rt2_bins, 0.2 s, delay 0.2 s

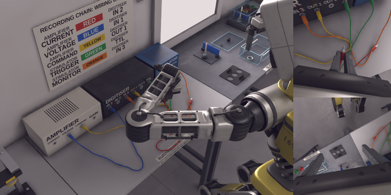R 340 -150 1088, 0 0 -100, 0 100 0, 110. L 430 245 880, 32 -10 -94, -28 -96 1, 12. Base. Camera -405 785 1821, 64 -35 -69, -48 -88 0

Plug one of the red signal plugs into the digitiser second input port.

0 128 128 128 128 128 128 0 143 164 116 128 128 165 255 128 128 128
